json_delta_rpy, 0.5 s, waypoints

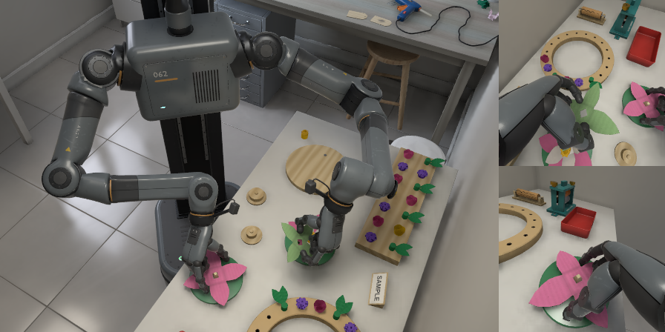R 538 -13 23, 29 30 -91, 70 -71 -1, 58, tips 17 -6 123, 28 95 125, 6 44 75, -13 40 67. L 559 203 132, -36 -50 -79, -89 -6 45, 22, tips 17 -20 108, 26 -73 108, 6 -44 67, -13 -42 60. Base. Camera 1092 -35 1069, -64 13 -75, 20 98 0

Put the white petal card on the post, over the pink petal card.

{"right": {"position": {"x": 9.4, "y": 13.1, "z": 52.7}, "rotation": {"roll": 6.9, "pitch": -7.0, "yaw": 3.0}, "grip": 0.47, "thumb": {"thumb_x": 0.1, "thumb_y": 8.5, "thumb_z": 0.3}, "index": {"index_x": -1.2, "index_y": -7.2, "index_z": 0.0}, "middle": {"middle_x": 0.0, "middle_y": 0.1, "middle_z": -0.7}, "ring": {"ring_x": -0.2, "ring_y": 0.0, "ring_z": 0.1}}, "left": {"position": {"x": 1.8, "y": -23.1, "z": 2.0}, "rotation": {"roll": -6.9, "pitch": 14.3, "yaw": 2.3}, "grip": 0.20, "thumb": {"thumb_x": -0.3, "thumb_y": -1.3, "thumb_z": -0.6}, "index": {"index_x": 0.1, "index_y": 1.5, "index_z": -0.5}, "middle": {"middle_x": 0.0, "middle_y": 0.0, "middle_z": -0.1}, "ring": {"ring_x": 0.2, "ring_y": 1.3, "ring_z": 1.6}}, "base": {"forward": 0.3, "left": 0.0, "turn_left": 0.0}}
